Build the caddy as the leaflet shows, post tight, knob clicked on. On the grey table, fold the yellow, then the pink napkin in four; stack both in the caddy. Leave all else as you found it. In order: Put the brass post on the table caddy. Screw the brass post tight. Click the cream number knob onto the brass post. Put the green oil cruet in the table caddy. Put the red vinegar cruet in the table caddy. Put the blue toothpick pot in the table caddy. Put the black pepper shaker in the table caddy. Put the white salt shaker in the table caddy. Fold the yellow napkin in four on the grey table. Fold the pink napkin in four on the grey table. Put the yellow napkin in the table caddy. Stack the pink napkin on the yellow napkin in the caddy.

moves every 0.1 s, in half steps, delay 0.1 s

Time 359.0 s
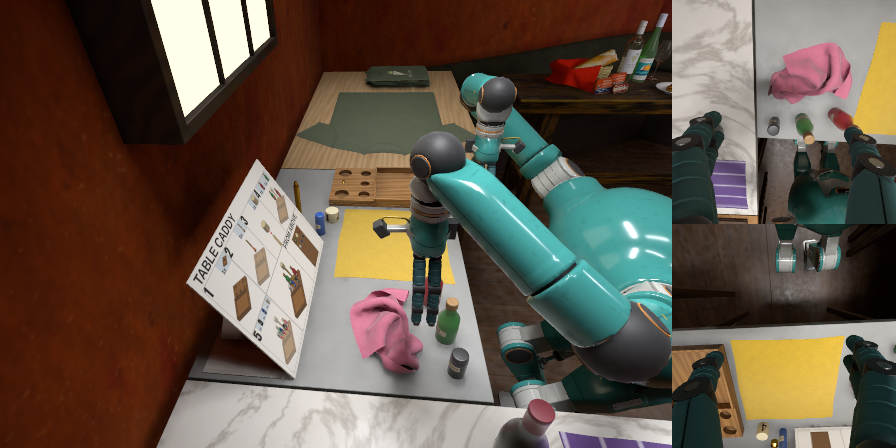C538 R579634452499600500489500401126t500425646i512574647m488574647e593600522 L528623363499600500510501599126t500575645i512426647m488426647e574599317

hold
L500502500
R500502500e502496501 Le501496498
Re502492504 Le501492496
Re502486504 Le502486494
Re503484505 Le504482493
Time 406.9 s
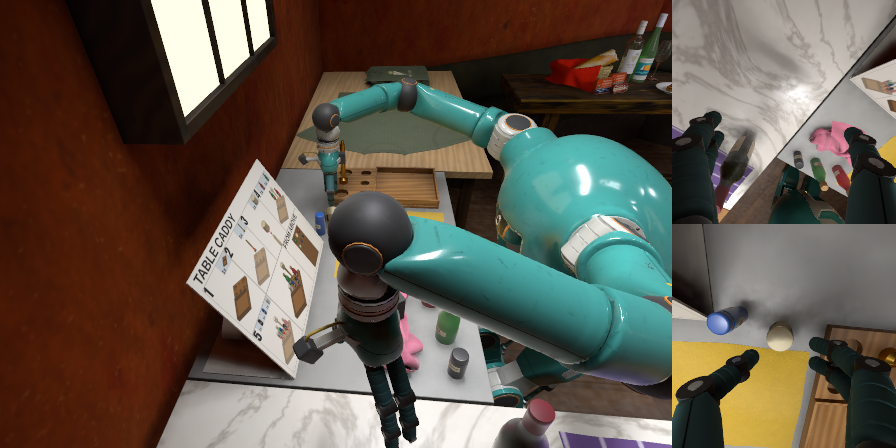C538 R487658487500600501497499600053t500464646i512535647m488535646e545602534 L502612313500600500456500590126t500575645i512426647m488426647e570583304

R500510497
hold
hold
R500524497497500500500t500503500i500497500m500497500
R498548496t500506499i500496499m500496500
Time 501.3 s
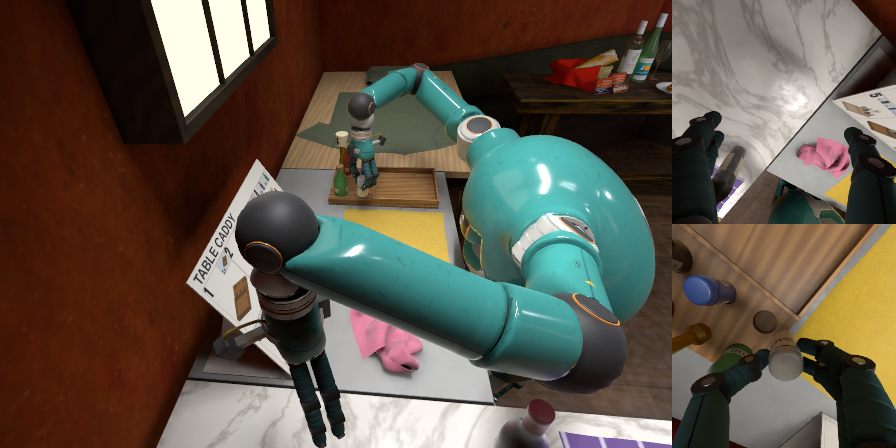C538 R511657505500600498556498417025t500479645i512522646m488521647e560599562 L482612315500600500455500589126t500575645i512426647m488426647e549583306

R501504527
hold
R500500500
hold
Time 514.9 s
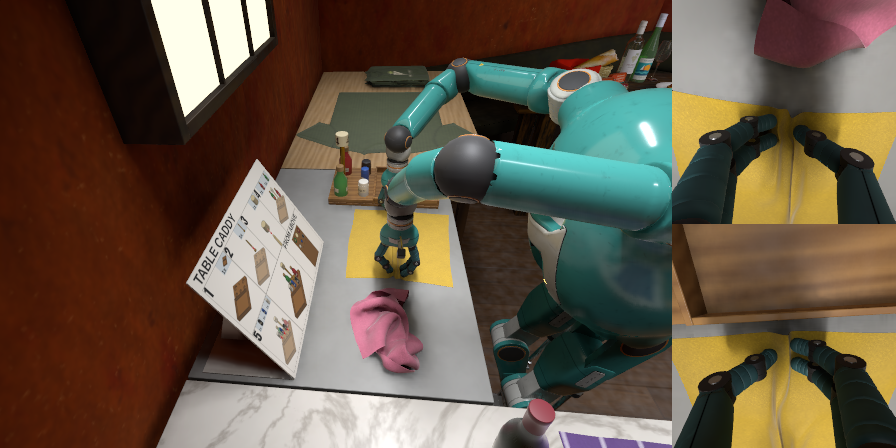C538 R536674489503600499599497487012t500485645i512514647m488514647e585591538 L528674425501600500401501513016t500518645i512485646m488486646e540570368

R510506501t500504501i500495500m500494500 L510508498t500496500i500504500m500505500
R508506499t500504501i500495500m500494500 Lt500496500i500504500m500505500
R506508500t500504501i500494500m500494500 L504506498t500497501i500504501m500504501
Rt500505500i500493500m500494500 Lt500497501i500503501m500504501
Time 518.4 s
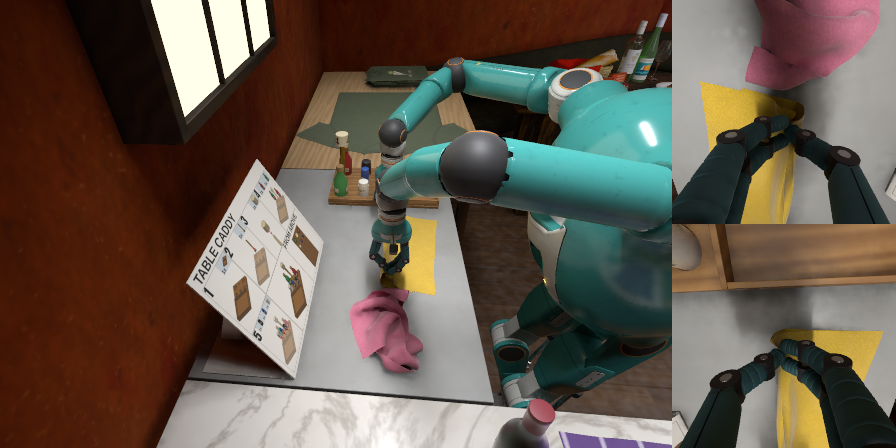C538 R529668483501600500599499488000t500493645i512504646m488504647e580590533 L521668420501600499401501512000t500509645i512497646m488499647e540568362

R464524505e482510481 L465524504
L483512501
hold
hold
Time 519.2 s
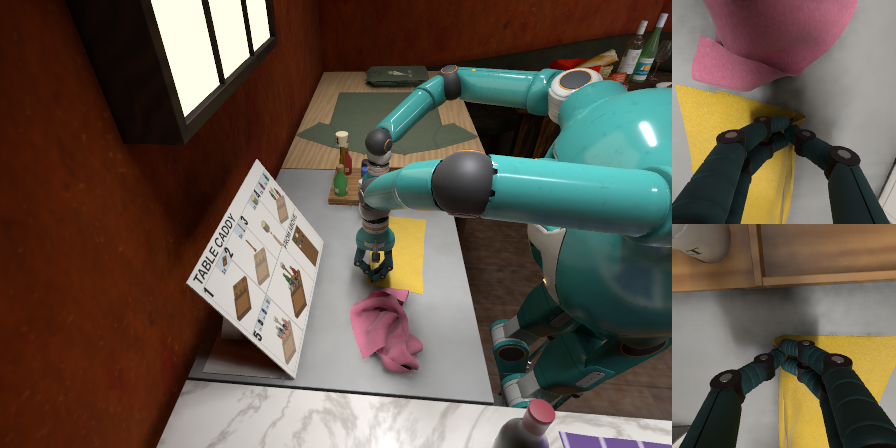C538 R521673484501600500599499487000t500493645i512504646m488504647e576593530 L513673421500600499401500512000t500509645i512497646m488499647e539574364

R492488501 L487488502
R482478503 L476478503
R476484503 L469484502
R476502503 L468500504
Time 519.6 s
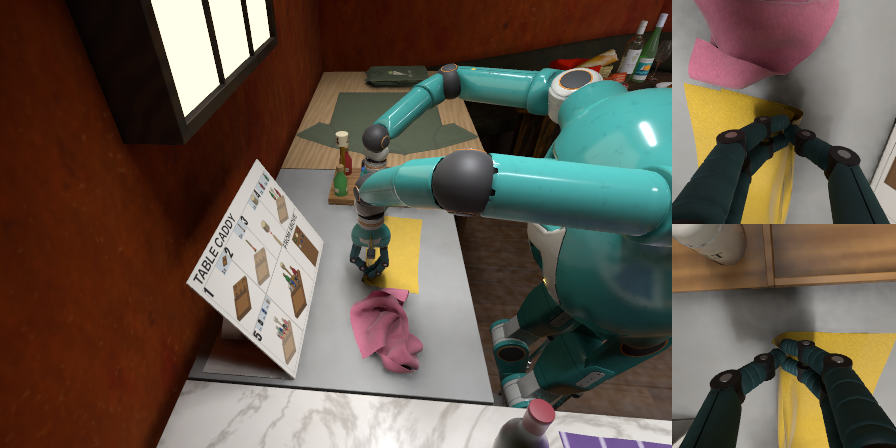C538 R518670484500600500599500487000t500493645i512504646m488504647e575592529 L510670421500600499401500512000t500509645i512497646m488499647e539574364

R473512503 L468512504
R475514505 L470516504
R486510501 L482512503
R496504502500500500500
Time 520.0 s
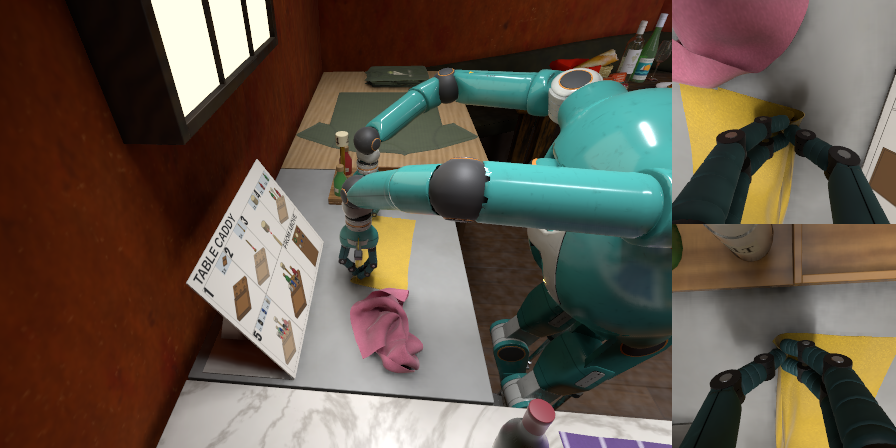C538 R513673485501600500599499487000t500493645i512504646m488504647e572594526 L504673422501600499401501512000t500509645i512497646m488499647e539578367

hold
L501500498
hold
hold
R510486501498500496500 L508486499501500496500
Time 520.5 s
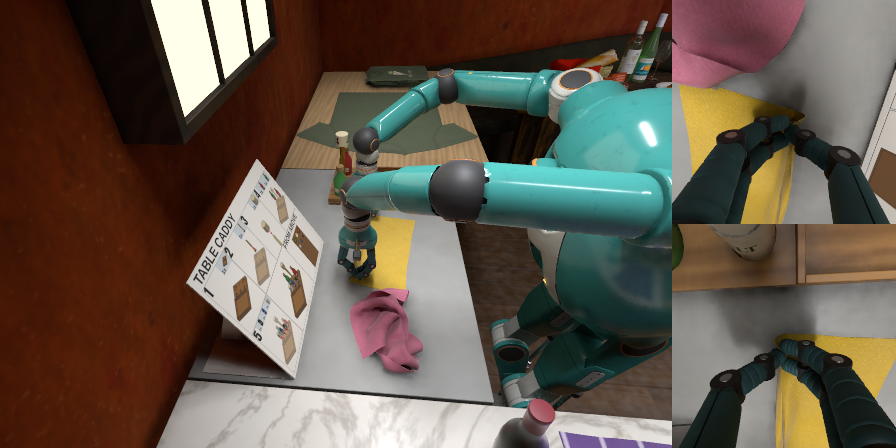C538 R513673485501600500599499487000t500493645i512504646m488504647e572594526 L503673422500600499401500512000t500509645i512497646m488499647e539579367

R520466499498500490500 L518466497501500490500
R532444496499498483500 L531444495499500483500
R542430497498498477500 L542430494497500476500
R551424496497500476500 L552424495497500473500e505458488
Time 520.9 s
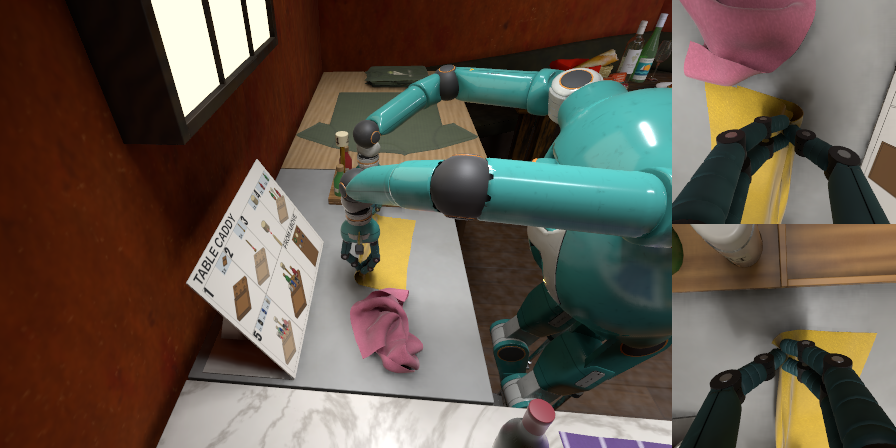C538 R517666485508600499599492488000t500493645i512504646m488504647e573591527 L507666421507600499401507512000t500509645i512497646m488499647e539575365

R556426496495500475500e508462509 L558426494497500473500
R561438497497500476500 L562438493497500476500
R561448497498500477500 L565450493497500479500
R566462497497500479500 L570462492497500482500
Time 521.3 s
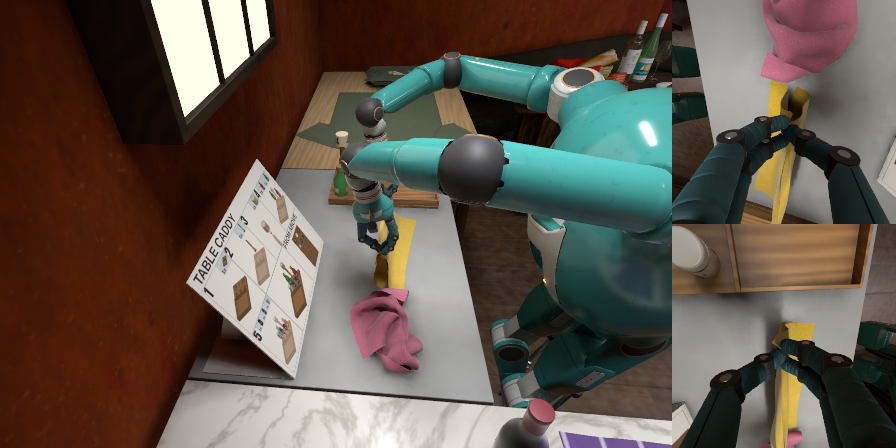C538 R529651484524597497596476488000t500493645i512504646m488504647e575584529 L520650420525597497404525512000t500509645i512497646m488499647e540567362

R569468496499500480500 L573466495497500482500
R574472498500500482500 L577472493497500482500
R575474496499500483500e523484520 L577474493497500482500
R574476498497500482500e524484521 L577474493497500482500
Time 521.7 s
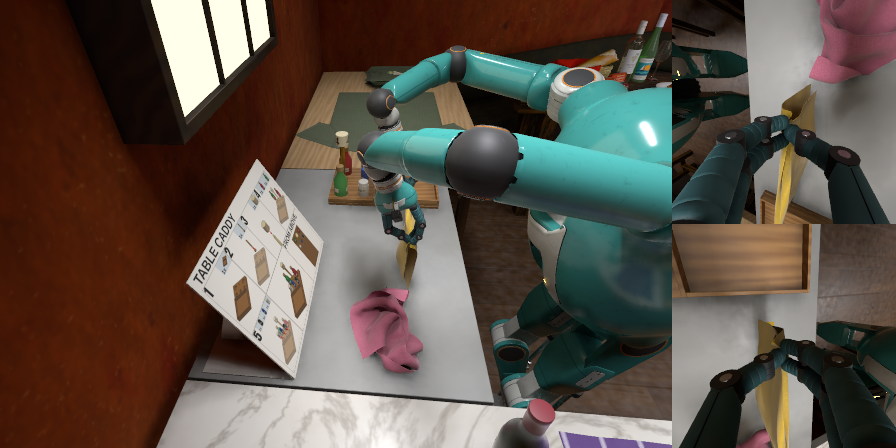C538 R547643482539592495591461489000t500493645i512504646m488504647e581580534 L538642419538592496408539511000t500509645i512497646m488499647e541561356

R569476496499500483500e524488518 L575476493497500482500
R558480497499500486500e519492514 L561480494497500485500
R544484498499500489500 L544484495498500490500
R526496501 L525496495
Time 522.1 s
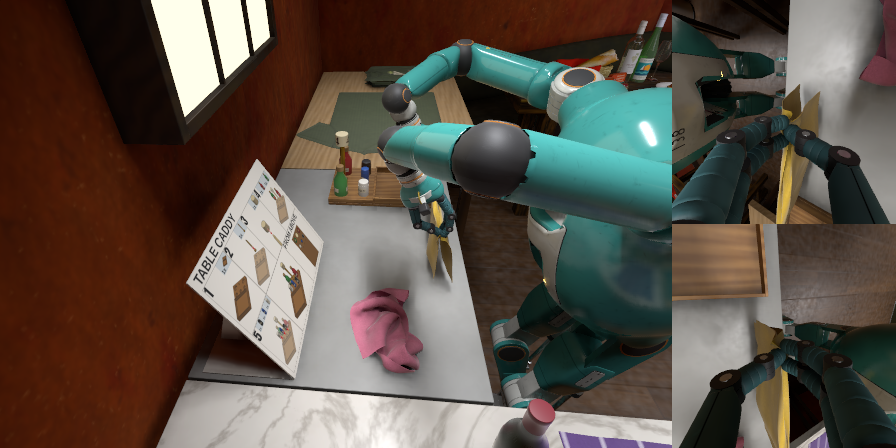C538 R559638481547588494588453490000t500493645i512504646m488504647e584578537 L551637418547588495413548511000t500509645i512497646m488499647e542559354

R507498501
L501500498
hold
hold
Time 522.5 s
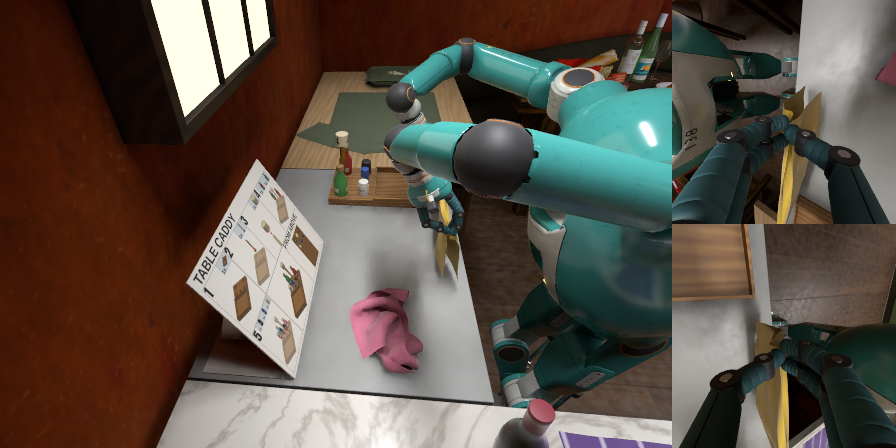C538 R562637481549587494586450490000t500493645i512504646m488504647e585578538 L555637417549587494414550511000t500509645i512497646m488499647e542559354

hold
L498502499
hold
hold
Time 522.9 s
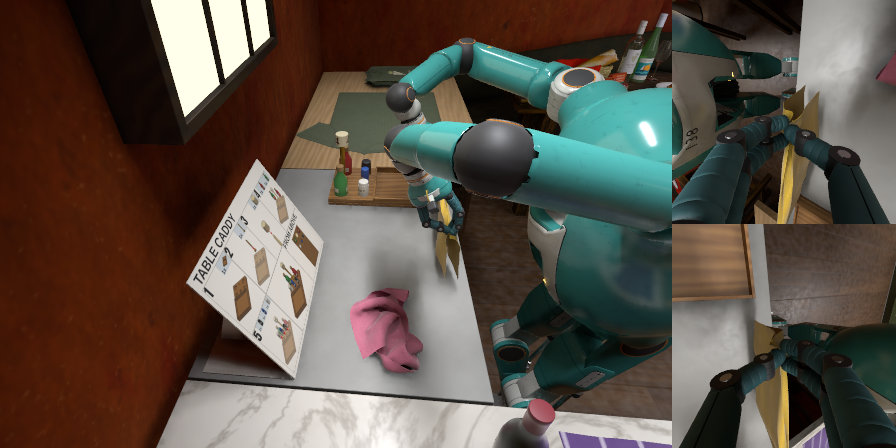C538 R562637481550587494586450490000t500493645i512504646m488504647e585578538 L555636417549587494414550511000t500509645i512497646m488499647e542559354

hold
hold
hold
hold
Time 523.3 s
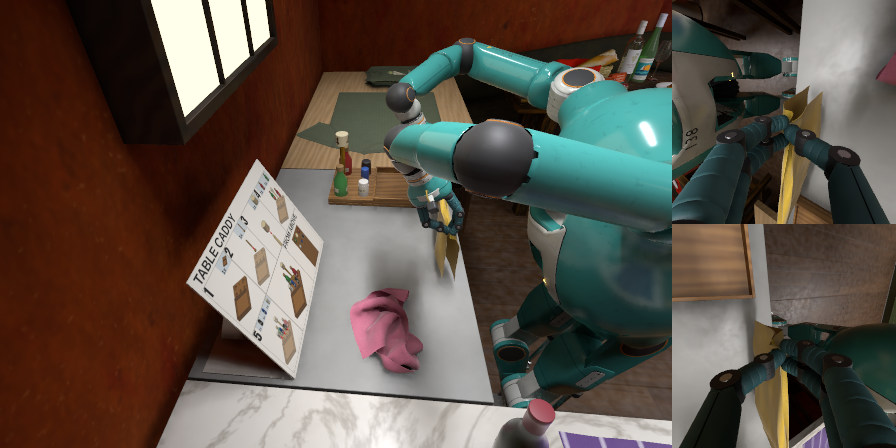C538 R562637481550587494586450490000t500493645i512504646m488504647e585578538 L554636417549587494414550511000t500509645i512497646m488499647e542559354

hold
hold
hold
R496524502 L496524499
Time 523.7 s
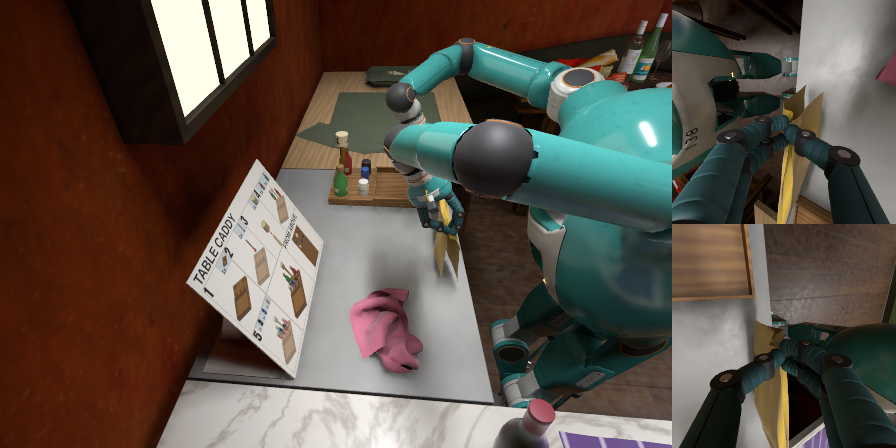C538 R562637481550587494586450490000t500493645i512504646m488504647e585578538 L554637417549587494414550511000t500509645i512497646m488499647e542559354

R490546502 L489546501498500499500
R479562503 L479564503
R468564504500500500500 L468566504
R454552505 L454554505
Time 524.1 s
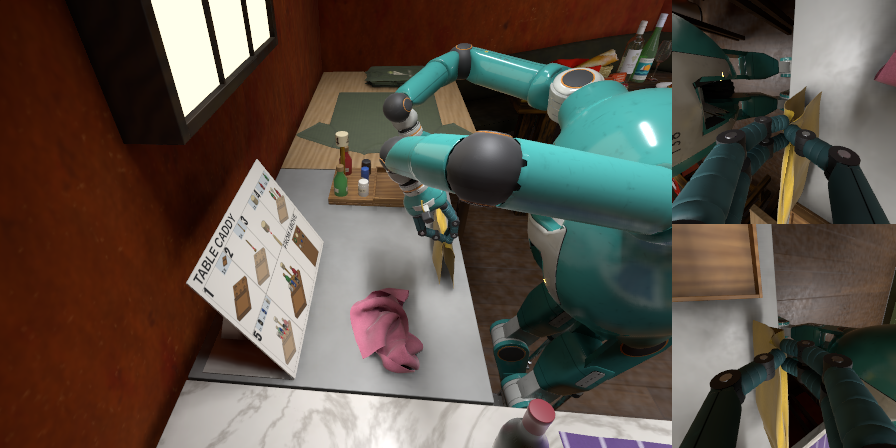C538 R560645481550586494586450490000t500493645i512504646m488504647e583582537 L552644418550586494414550510000t500509645i512497646m488499647e541564356

R438536507e468518472 L439536506
R431528509e464514466 L431528506
R427526508e463518463 L430526508502500501500
R430530508e463522460 L430530508
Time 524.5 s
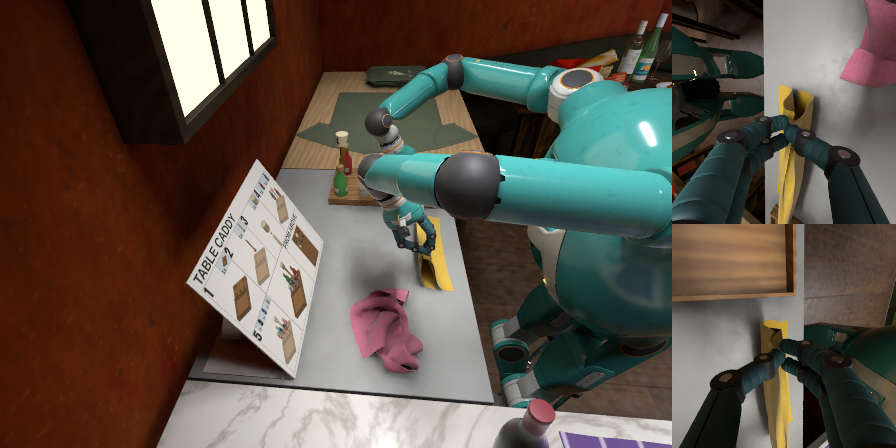C538 R548653483550586494586449490000t500493645i512504646m488504647e577587531 L540653419550586494414551510000t500509645i512497646m488499647e539573361

R432534508e466524457 L431536509
R437540506499500502500e466526454 L437542509
R441546507 L440546509
R451550505 L449550506
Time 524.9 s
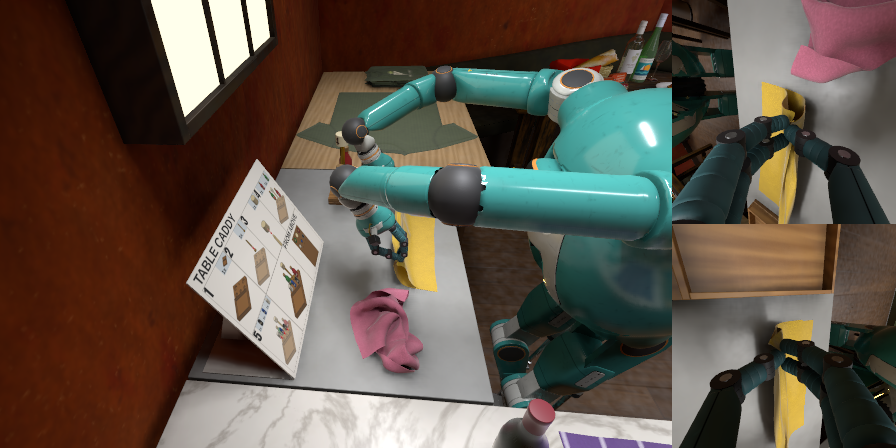C538 R533660485550586494586449490000t500493645i512504646m488504647e569592522 L526660421550586494414551511000t500509645i512497646m488499647e539583370

R459546504 L458546506
R470536504 L470538504
R482528503 L479530503
R486524501 L485524503
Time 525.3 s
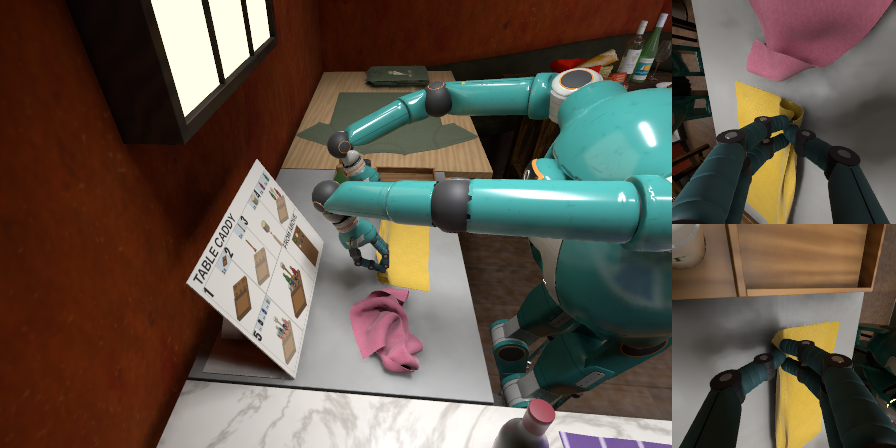C538 R524670486550586494586449490000t500493645i512504646m488504647e563600511 L516670422551586494415551510000t500509645i512497646m488499647e545599385

R492518501 L493516502e534542553
Le519520527
hold
R500500500
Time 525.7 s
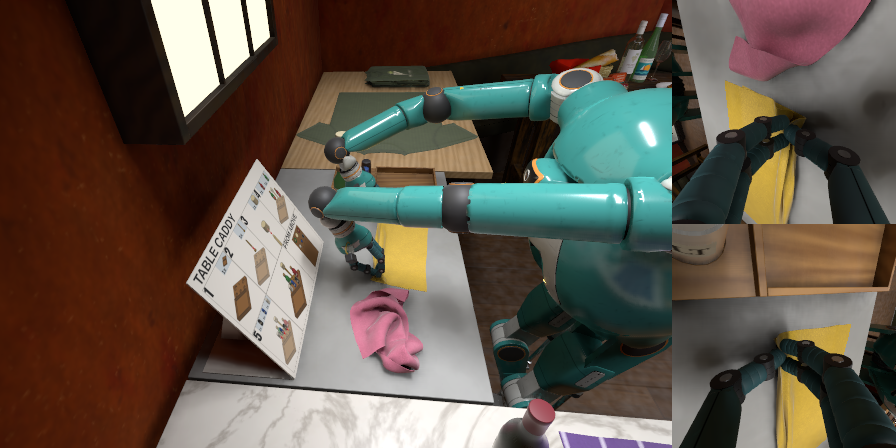C538 R522673486550586494586450490000t500493645i512504646m488504647e562601509 L515673422550586494414551510000t500509645i512497646m488499647e549604392

L500502500
hold
R500500500502500501500t500511494i500494496m500492496 L497500500500500503500t500489495i500505497m500507496e487486481
R500500500502500504500t500499498i500504499m500503499 L497500500502500504500t500500498i500495499m500495498e474470459
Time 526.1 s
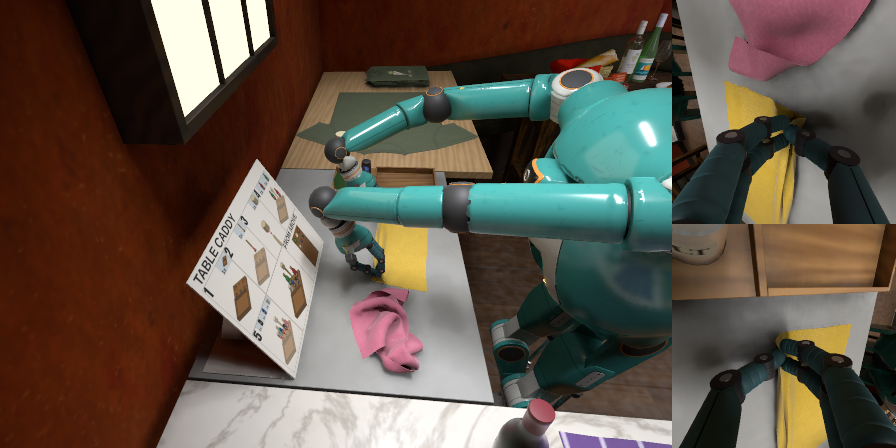C538 R522673486550587494586450490000t500493645i512504646m488504647e562601509 L515673422550587494414550510000t500509645i512497646m488499647e548603391

R500498500500500506500t500490500i500512501m500513500 L498500499500500506500t500509500i500487501m500485500
R500500500500502506500t500488500i500514501m500514500 L503500500500500506500t500511500i500486501m500484500
R500498500500502506500t500489501m500512501 L502498501t500510501m500486501
R500500500500500506500t500495500i500505500m500506500 L500498500502500504500t500504500m500494500
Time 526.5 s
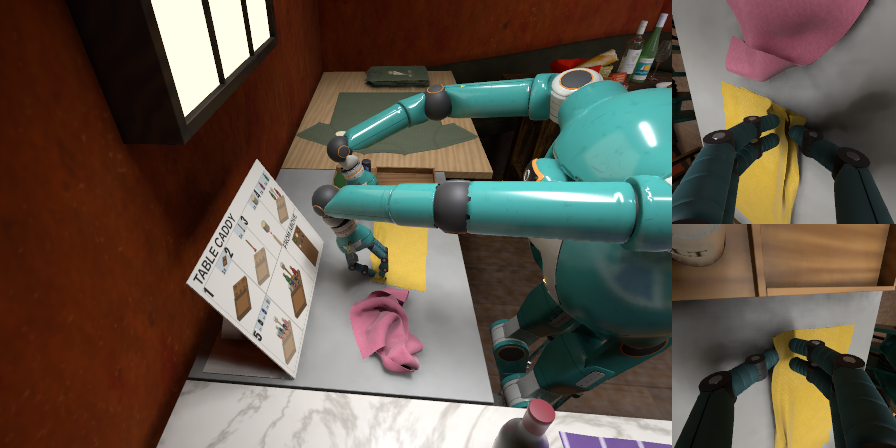C538 R522673486546588494588453489014t500484645i512515646m488515646e563600511 L514673422546588494412547511014t500517645i512485646m488486646e545598384

R499500502500500506500t500497501m500502500 L500500500500500506500t500501500m500498500
R497500500500500506500 L497498500502500507500t500501501
R490496499501500511500 L489494501502500513500t500501501
R482490500501500520500 L482490503501498520500
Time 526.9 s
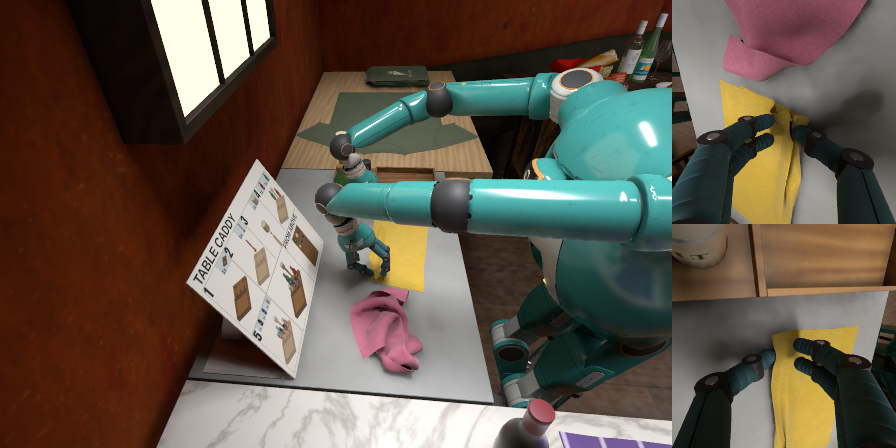C538 R522673486542591495590458489019t500482645i512518646m488518646e564599514 L514673422542591495410542512020t500519645i512482647m488482646e543594380

R478480504505500528500 L477482502502498528500
R478474504505500534500e523464541 L477474502504500535500
R487464502504500538500t500501500e532456552 L487464499504500538500
R503456500503500537500 L501456498504500535500
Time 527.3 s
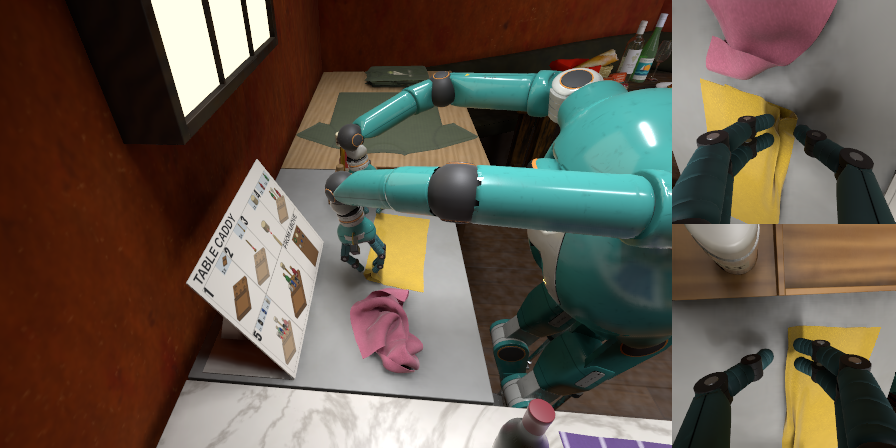C538 R516669487521598498597479488021t500480646i512518646m488518646e568594520 L509668423520598497403521512021t500519646i512482647m488482646e540583373

R510460501504500530500 L508458499504500530500
R508470499503500521500 L508470499503500521500
R504484498501500511500 L504486498502500510500
L501494498
